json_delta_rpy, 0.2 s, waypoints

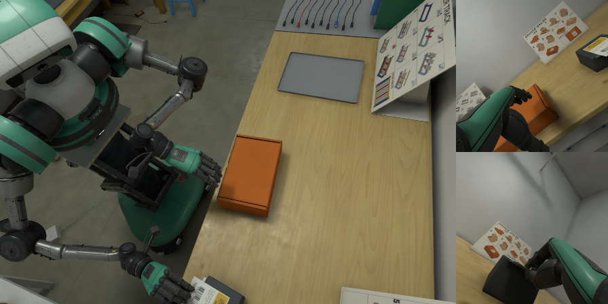R 603 -316 83, 91 -5 -42, 42 -2 91, 0, tips 15 39 124, 22 50 126, 4 52 125, -13 50 122, -28 49 110. L 498 -32 141, 23 2 -97, -97 -8 -23, 96, tips 15 10 123, 21 -104 125, 4 -104 125, -13 -105 122, -28 -103 103. Base. Camera 835 -262 889, -34 40 -85, 89 44 -15

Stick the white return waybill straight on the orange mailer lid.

{"right": {"position": {"x": -7.8, "y": 1.0, "z": 2.9}, "rotation": {"roll": 0.0, "pitch": 0.2, "yaw": 0.1}, "thumb": {"thumb_x": 1.6, "thumb_y": 13.3, "thumb_z": -4.9}, "index": {"index_x": -1.6, "index_y": -9.8, "index_z": -3.7}, "middle": {"middle_x": 0.3, "middle_y": -1.9, "middle_z": -1.2}, "ring": {"ring_x": 0.8, "ring_y": -2.8, "ring_z": -1.3}, "little": {"little_x": -0.1, "little_y": -0.1, "little_z": 0.0}}, "left": {"position": {"x": -1.8, "y": 0.2, "z": 1.2}, "rotation": {"roll": 0.0, "pitch": -0.1, "yaw": 0.0}, "thumb": {"thumb_x": 0.0, "thumb_y": 0.1, "thumb_z": 0.0}, "index": {"index_x": -0.1, "index_y": -0.1, "index_z": 0.5}}, "base": {"forward": -0.2, "left": 0.1, "turn_left": 0.0}}
